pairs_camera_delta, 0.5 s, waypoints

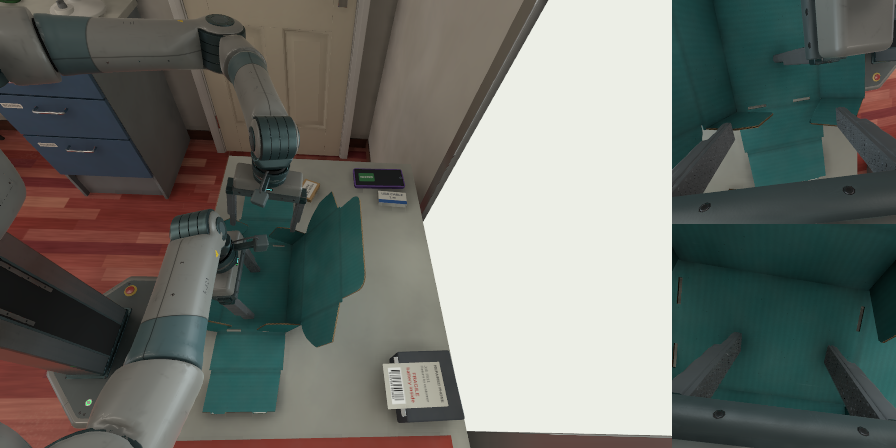R -200 157 716, 10 55 83, 2 83 -55, 103. L -171 -4 721, -26 55 80, -97 -12 -23, 126. Base. Camera 713, 8 -55 -83

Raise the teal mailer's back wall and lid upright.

R: position x=-2 y=+10 z=+12 rotation rx=-0.3 ry=-0.2 rz=+0.0 grip=+1 | L: position x=-47 y=+8 z=+11 rotation rx=+0.6 ry=+2.6 rz=-1.7 grip=-1 | base forward=+0 left=+0 turn_left=+0.0
